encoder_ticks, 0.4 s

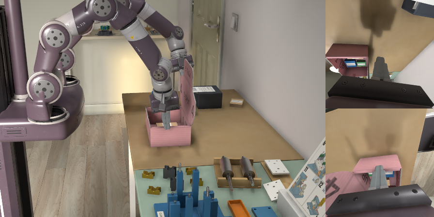R joints -4 16 30 99 27 30 -111, 451 -108 87, 11 24 -97, -99 -2 -12, 0. L joints 9 32 18 77 36 49 -124, 565 169 142, 20 -42 -88, 98 2 22, 0. Torso joints 606. Base. Camera 302 -1457 646, 9 93 -34, 100 -10 1
1999,2232,2389,3177,2360,2384,783,0,2151,2412,2258,2928,2456,2611,637,0,606,0,0,2048

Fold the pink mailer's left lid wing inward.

2000,2251,2407,3166,2381,2361,759,0,2150,2419,2255,2921,2453,2615,643,0,605,0,0,2048
